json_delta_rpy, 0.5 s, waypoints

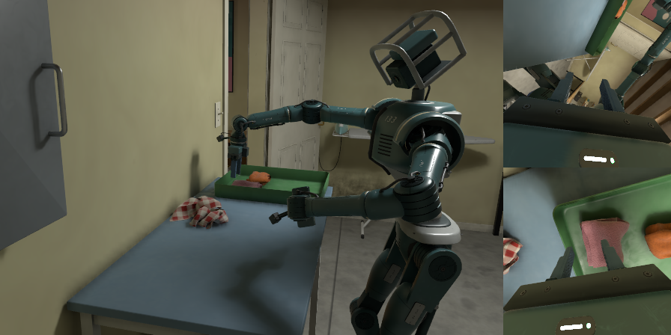R 638 -293 99, 7 -1 -100, -19 -98 0, 51. L 370 159 124, -16 -94 -31, 20 -34 92, 50. Base. Camera 459 1408 561, 6 -97 -25, -100 -7 2

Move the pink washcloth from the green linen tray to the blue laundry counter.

{"right": {"position": {"x": -19.8, "y": 0.6, "z": -61.7}, "rotation": {"roll": -8.5, "pitch": 0.2, "yaw": -2.1}, "grip": 0.38}, "left": {"position": {"x": 0.1, "y": 0.1, "z": -0.2}}}
